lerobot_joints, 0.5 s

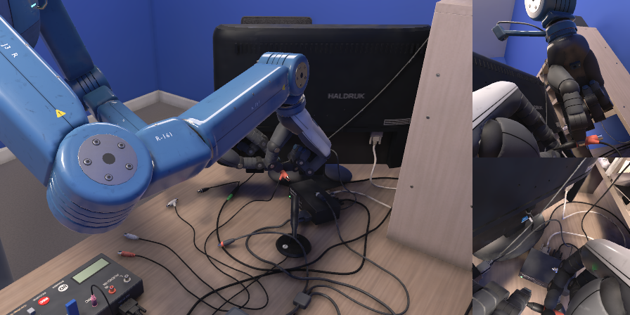R joints 43 33 -56 96 47 -77 43, 707 -117 132, -34 9 -94, 93 17 -32, 0, tips 25 50 157, 30 71 156, 9 64 89, -14 62 79, -32 60 72. L joints 14 13 -63 94 -79 -63 104, 686 -70 141, 85 -8 -52, -52 -14 -84, 0, tips 18 -62 174, 25 -74 178, 9 -64 89, -15 -61 79, -31 -59 72. Torso joints 506. Camera 480 -973 659, 12 87 -48, 99 -13 0
{"right_j1.pos": 43.5, "right_j2.pos": 33.4, "right_j3.pos": -56.0, "right_j4.pos": 95.9, "right_j5.pos": 46.9, "right_j6.pos": -77.4, "right_j7.pos": 42.7, "right_grip.pos": 0, "right_thumb_x.pos": 25.4, "right_thumb_y.pos": 50.2, "right_thumb_z.pos": 156.6, "right_index_x.pos": 29.6, "right_index_y.pos": 71.1, "right_index_z.pos": 155.5, "right_middle_x.pos": 9.4, "right_middle_y.pos": 63.7, "right_middle_z.pos": 89.2, "right_ring_x.pos": -14.4, "right_ring_y.pos": 61.8, "right_ring_z.pos": 79.3, "right_little_x.pos": -31.7, "right_little_y.pos": 59.8, "right_little_z.pos": 72.0, "left_j1.pos": 13.9, "left_j2.pos": 13.3, "left_j3.pos": -63.4, "left_j4.pos": 93.7, "left_j5.pos": -78.9, "left_j6.pos": -63.4, "left_j7.pos": 104.1, "left_grip.pos": 0, "left_thumb_x.pos": 17.7, "left_thumb_y.pos": -62.0, "left_thumb_z.pos": 173.8, "left_index_x.pos": 24.5, "left_index_y.pos": -74.4, "left_index_z.pos": 177.7, "left_middle_x.pos": 9.0, "left_middle_y.pos": -63.9, "left_middle_z.pos": 89.0, "left_ring_x.pos": -14.8, "left_ring_y.pos": -60.8, "left_ring_z.pos": 79.2, "left_little_x.pos": -31.3, "left_little_y.pos": -59.4, "left_little_z.pos": 72.4, "t1.pos": 506.2}

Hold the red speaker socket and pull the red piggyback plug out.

{"right_j1.pos": 43.5, "right_j2.pos": 33.3, "right_j3.pos": -56.0, "right_j4.pos": 95.8, "right_j5.pos": 46.8, "right_j6.pos": -77.5, "right_j7.pos": 42.9, "right_grip.pos": 0, "right_thumb_x.pos": 32.3, "right_thumb_y.pos": 76.1, "right_thumb_z.pos": 138.6, "right_index_x.pos": 28.9, "right_index_y.pos": 61.0, "right_index_z.pos": 150.2, "right_middle_x.pos": 9.4, "right_middle_y.pos": 63.7, "right_middle_z.pos": 89.4, "right_ring_x.pos": -15.1, "right_ring_y.pos": 61.4, "right_ring_z.pos": 78.5, "right_little_x.pos": -31.0, "right_little_y.pos": 59.8, "right_little_z.pos": 72.1, "left_j1.pos": 13.9, "left_j2.pos": 13.3, "left_j3.pos": -63.4, "left_j4.pos": 93.8, "left_j5.pos": -78.9, "left_j6.pos": -63.4, "left_j7.pos": 104.0, "left_grip.pos": 0, "left_thumb_x.pos": 24.7, "left_thumb_y.pos": -88.9, "left_thumb_z.pos": 161.8, "left_index_x.pos": 29.5, "left_index_y.pos": -42.4, "left_index_z.pos": 161.7, "left_middle_x.pos": 9.0, "left_middle_y.pos": -63.9, "left_middle_z.pos": 88.9, "left_ring_x.pos": -14.3, "left_ring_y.pos": -60.6, "left_ring_z.pos": 79.1, "left_little_x.pos": -30.3, "left_little_y.pos": -58.6, "left_little_z.pos": 72.5, "t1.pos": 506.2}
